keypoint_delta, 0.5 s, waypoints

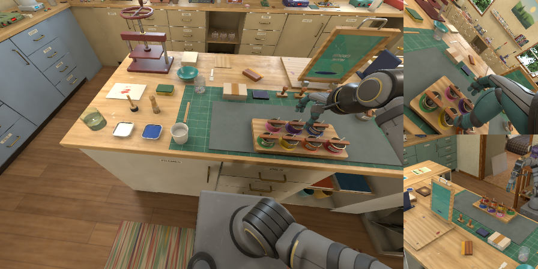R 319 348 316, 0 100 0, 11 0 99, 56, tips 12 5 105, 20 74 105, 5 73 105. Base. Head 6 54. Camera 573, 0 81 58, 100 0 0

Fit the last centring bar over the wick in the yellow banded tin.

done
